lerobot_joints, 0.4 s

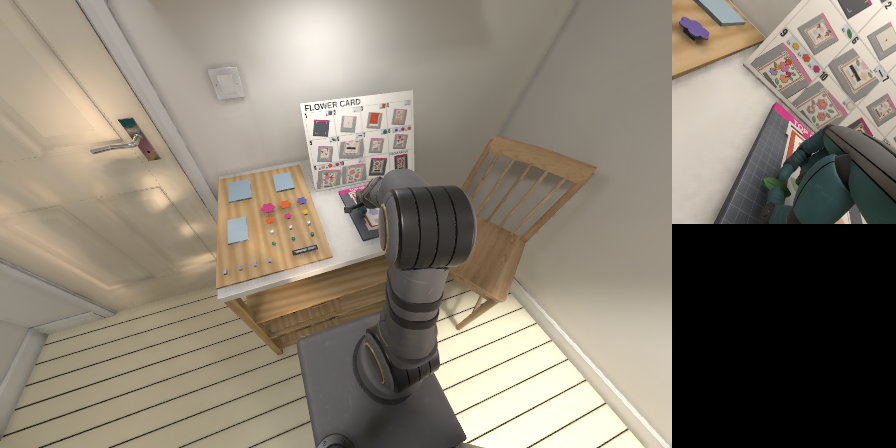R joints -6 10 -24 123 39 12 -41, 488 -105 21, 4 -1 -100, 98 -19 4, 4, tips 15 25 91, 15 47 93, 6 37 57. Torso joints 431. Base. Head -18 50. Camera 13 135 579, 61 -20 -77, -31 -95 0
{"j1.pos": -5.6, "j2.pos": 9.5, "j3.pos": -23.8, "j4.pos": 122.6, "j5.pos": 38.7, "j6.pos": 12.0, "j7.pos": -41.2, "grip.pos": 5, "thumb_x.pos": 14.6, "thumb_y.pos": 24.9, "thumb_z.pos": 91.2, "index_x.pos": 15.3, "index_y.pos": 46.6, "index_z.pos": 92.9, "middle_x.pos": 5.6, "middle_y.pos": 36.6, "middle_z.pos": 56.8, "t1.pos": 430.7, "forward.pos": 0.0, "left.pos": 0.0, "turn_left.pos": 0.0, "pan.pos": -17.9, "tilt.pos": 50.0}

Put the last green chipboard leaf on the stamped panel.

{"j1.pos": -27.4, "j2.pos": 18.3, "j3.pos": -47.2, "j4.pos": 117.0, "j5.pos": 23.1, "j6.pos": 12.4, "j7.pos": -7.3, "grip.pos": 0, "thumb_x.pos": 14.6, "thumb_y.pos": 27.6, "thumb_z.pos": 89.8, "index_x.pos": 15.9, "index_y.pos": 42.7, "index_z.pos": 91.0, "middle_x.pos": 5.6, "middle_y.pos": 36.7, "middle_z.pos": 56.3, "t1.pos": 430.7, "forward.pos": 0.0, "left.pos": 0.0, "turn_left.pos": 0.0, "pan.pos": -17.8, "tilt.pos": 50.0}
